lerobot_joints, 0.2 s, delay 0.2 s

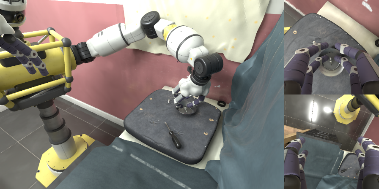R joints 119 20 -67 99 123 -115 -34, 479 -83 398, 0 0 -100, -58 81 0, 202, tips 29 -117 235, 29 116 235, -29 116 235, -29 -116 235. L joints 124 41 -134 71 -67 105 74, 710 637 104, -37 25 -89, 56 83 0, 23, tips 29 24 234, 29 -25 235, -29 -24 235, -29 24 235. Torso joints 403. Camera 1106 -32 672, -62 53 -58, 65 76 0
{"right_j1.pos": 118.6, "right_j2.pos": 20.3, "right_j3.pos": -66.9, "right_j4.pos": 98.5, "right_j5.pos": 123.2, "right_j6.pos": -115.2, "right_j7.pos": -34.4, "right_grip.pos": 100, "right_thumb_x.pos": 29.5, "right_thumb_y.pos": -116.6, "right_thumb_z.pos": 234.6, "right_index_x.pos": 29.5, "right_index_y.pos": 116.4, "right_index_z.pos": 234.7, "right_middle_x.pos": -29.5, "right_middle_y.pos": 116.4, "right_middle_z.pos": 234.7, "right_ring_x.pos": -29.5, "right_ring_y.pos": -116.4, "right_ring_z.pos": 234.7, "left_j1.pos": 124.0, "left_j2.pos": 40.6, "left_j3.pos": -134.1, "left_j4.pos": 71.2, "left_j5.pos": -67.2, "left_j6.pos": 104.7, "left_j7.pos": 73.6, "left_grip.pos": 12, "left_thumb_x.pos": 29.5, "left_thumb_y.pos": 24.4, "left_thumb_z.pos": 234.4, "left_index_x.pos": 29.5, "left_index_y.pos": -24.6, "left_index_z.pos": 235.0, "left_middle_x.pos": -29.5, "left_middle_y.pos": -24.0, "left_middle_z.pos": 234.8, "left_ring_x.pos": -29.5, "left_ring_y.pos": 24.2, "left_ring_z.pos": 234.8, "t1.pos": 403.1}

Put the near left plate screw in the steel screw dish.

{"right_j1.pos": 118.6, "right_j2.pos": 20.3, "right_j3.pos": -66.9, "right_j4.pos": 98.5, "right_j5.pos": 123.2, "right_j6.pos": -115.2, "right_j7.pos": -34.4, "right_grip.pos": 100, "right_thumb_x.pos": 29.5, "right_thumb_y.pos": -116.6, "right_thumb_z.pos": 234.7, "right_index_x.pos": 29.5, "right_index_y.pos": 116.3, "right_index_z.pos": 234.7, "right_middle_x.pos": -29.5, "right_middle_y.pos": 116.3, "right_middle_z.pos": 234.7, "right_ring_x.pos": -29.5, "right_ring_y.pos": -116.3, "right_ring_z.pos": 234.7, "left_j1.pos": 124.4, "left_j2.pos": 40.6, "left_j3.pos": -134.0, "left_j4.pos": 71.2, "left_j5.pos": -67.1, "left_j6.pos": 105.1, "left_j7.pos": 73.6, "left_grip.pos": 12, "left_thumb_x.pos": 29.5, "left_thumb_y.pos": 24.3, "left_thumb_z.pos": 235.0, "left_index_x.pos": 29.5, "left_index_y.pos": -24.9, "left_index_z.pos": 235.0, "left_middle_x.pos": -29.5, "left_middle_y.pos": -24.6, "left_middle_z.pos": 235.0, "left_ring_x.pos": -29.5, "left_ring_y.pos": 24.6, "left_ring_z.pos": 234.9, "t1.pos": 403.1}
